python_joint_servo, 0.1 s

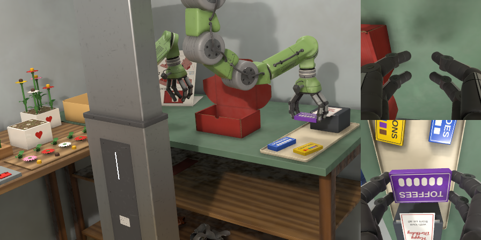R joints 20 -4 43 66 132 130 26, 484 -344 97, 1 -1 -100, 5 100 -1, 85, tips 19 -51 147, 18 50 147, -18 51 147, -18 -50 146. L joints 8 -31 59 82 137 132 35, 429 224 130, 10 -7 -99, 1 100 -7, 30, tips 18 23 147, 18 -23 147, -18 -23 147, -18 23 146. Torso joints 770. Base. Camera -1084 -1077 629, 72 63 -29, 63 -77 -9
right.servo_j([0.344, -0.077, 0.751, 1.144, 2.312, 2.271, 0.450])
right.gripper.move(0.085)
right.move_thumb(0.019, -0.051, 0.147)
right.move_index(0.018, 0.050, 0.147)
right.move_middle(-0.018, 0.051, 0.147)
right.move_ring(-0.018, -0.050, 0.146)
left.servo_j([0.139, -0.538, 1.030, 1.425, 2.390, 2.296, 0.611])
left.gripper.move(0.030)
left.move_thumb(0.018, 0.023, 0.147)
left.move_index(0.018, -0.023, 0.147)
left.move_middle(-0.018, -0.023, 0.147)
left.move_ring(-0.018, 0.023, 0.146)
torso.move(0.770)
base.move(0.000, 0.000, 0.000)

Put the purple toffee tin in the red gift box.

right.servo_j([0.275, -0.164, 0.860, 1.191, 2.215, 2.411, 0.413])
right.gripper.move(0.070)
right.move_thumb(0.019, -0.042, 0.147)
right.move_index(0.018, 0.035, 0.146)
right.move_middle(-0.018, 0.036, 0.146)
right.move_ring(-0.018, -0.035, 0.146)
left.move_thumb(0.018, 0.023, 0.146)
left.move_index(0.018, -0.023, 0.146)
left.move_middle(-0.018, -0.023, 0.146)
